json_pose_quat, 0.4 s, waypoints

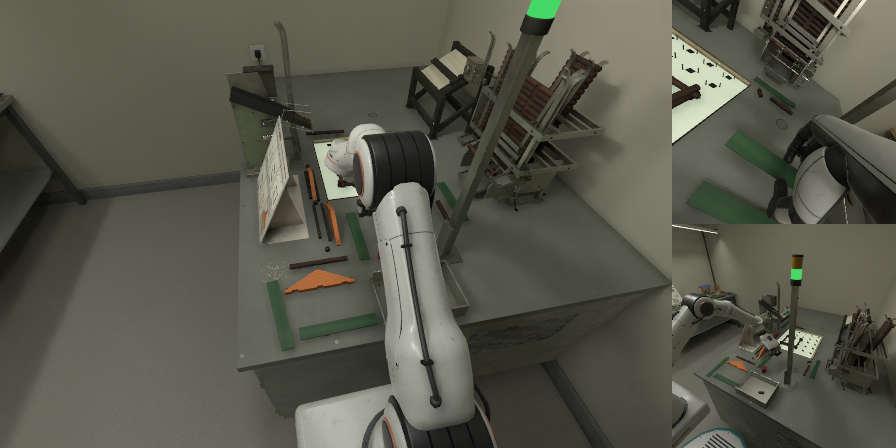R 711 -147 890, 1 4 -100, -7 -100 -4, 16, tips 25 40 155, 25 91 156, 9 64 89, -15 61 80, -31 59 72. Base. Head -12 47. Camera 21 140 1642, 67 -14 -73, -21 -98 0
{"arm": {"position": [0.711, -0.147, 0.890], "rotation": [0.021, -0.999, 0.033, -0.004], "gripper": 0.016, "thumb": [0.025, 0.040, 0.155], "index": [0.025, 0.091, 0.156], "middle": [0.009, 0.064, 0.089], "ring": [-0.015, 0.061, 0.080], "little": [-0.031, 0.059, 0.072]}, "base": [0.000, 0.000, 0.000], "head": [-0.208, 0.821]}

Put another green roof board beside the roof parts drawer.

{"arm": {"position": [0.666, -0.003, 0.924], "rotation": [0.039, -0.998, 0.043, -0.013], "gripper": 0.000, "thumb": [0.025, 0.046, 0.153], "index": [0.026, 0.086, 0.154], "ring": [-0.015, 0.061, 0.079], "little": [-0.030, 0.059, 0.073]}, "head": [-0.205, 0.819]}
